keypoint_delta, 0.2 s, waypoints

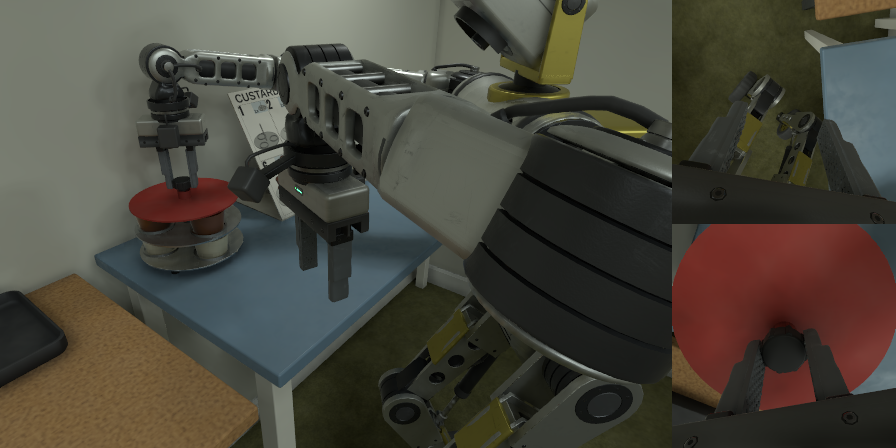R -290 315 779, 0 100 0, 99 0 10, 33. L -16 281 419, 0 100 0, -50 0 86, 60. Base. Camera 463, 0 46 89, 100 0 0

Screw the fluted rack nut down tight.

R500500500506500517495500483 B500500500
